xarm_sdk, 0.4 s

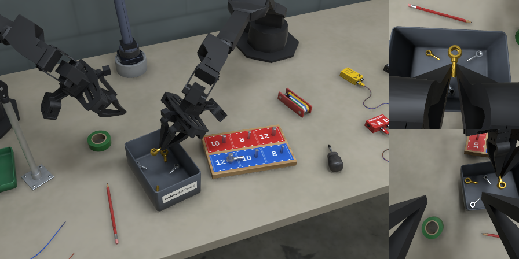R 362 -131 185, -4 58 -82, 100 4 -2, 66. L 459 -52 101, 7 -57 -82, -99 -10 -1, 5. Camera 1141 -260 846, -66 28 -70, 40 92 -1
right.set_servo_cartesian([362.4, -131.3, 184.9, -178.6, -35.3, 91.7])
right.set_gripper_position(850)
left.set_servo_cartesian([458.9, -51.9, 100.7, -179.0, -35.0, -84.6])
left.set_gripper_position(69)

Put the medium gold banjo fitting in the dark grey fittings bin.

right.set_servo_cartesian([362.4, -131.2, 184.9, -178.7, -35.4, 91.7])
left.set_servo_cartesian([460.4, -69.4, 59.2, -179.6, -30.8, -82.5])
left.set_gripper_position(0)
